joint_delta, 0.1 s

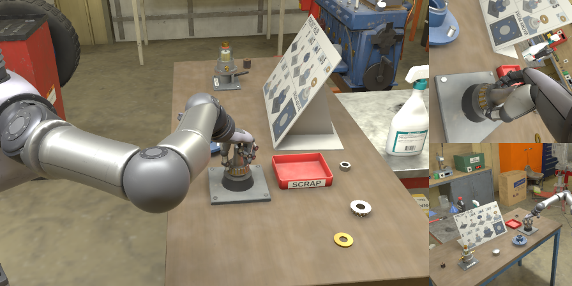R joints 126 79 49 127 59 60 -120, 464 -242 68, 1 -1 -100, 100 -7 1, 45, tips 13 11 104, 20 68 105, 5 69 105, -8 36 46. Torso joints 741. Base. Camera -87 -842 619, 54 66 -52, 77 -64 -3

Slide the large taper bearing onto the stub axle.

R500502499502499500500486t500505500i500498500m500498500r500500500 B500500500
